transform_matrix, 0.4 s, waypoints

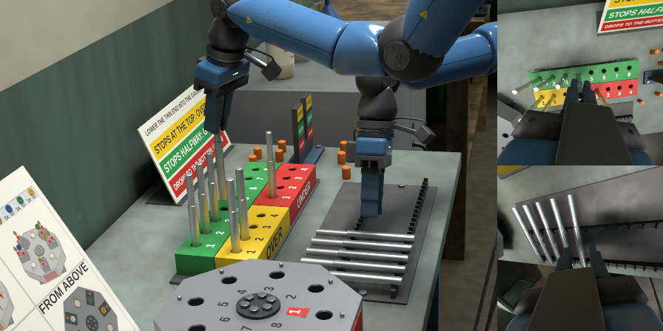R 326 32 66, 5 32 -95, -8 -94 -32, 34. L 600 -9 207, 25 -10 -96, -39 -92 0, 12. Base. Camera 219 1328 681, 22 -90 -37, -98 -21 -8
right matrix: 0.996 -0.082 0.045 0.326 -0.092 -0.944 0.318 0.032 0.017 -0.320 -0.947 0.066; gripper: 0.034
left matrix: 0.888 -0.389 0.246 0.600 -0.376 -0.921 -0.102 -0.009 0.266 -0.001 -0.964 0.207; gripper: 0.012
base: 0.000 0.000 0.000

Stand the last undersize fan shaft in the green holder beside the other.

right matrix: 0.995 -0.095 0.035 0.325 -0.101 -0.941 0.322 0.034 0.002 -0.324 -0.946 0.065
left matrix: 0.888 -0.389 0.246 0.600 -0.376 -0.921 -0.103 -0.010 0.266 -0.001 -0.964 0.208; gripper: 0.008
